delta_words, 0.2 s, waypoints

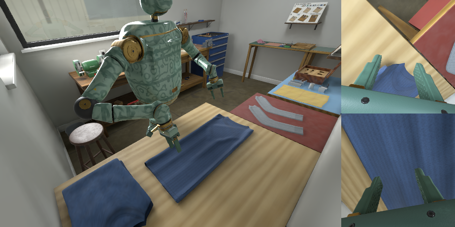R -7 574 540, 30 93 -20, -55 34 76, 55. L 331 572 1037, 31 93 -21, 90 -36 -24, 55. Base. Camera 692, -3 56 83, 100 5 0

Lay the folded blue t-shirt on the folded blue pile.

R down 14 L down 13 tipaway 0 B500500500
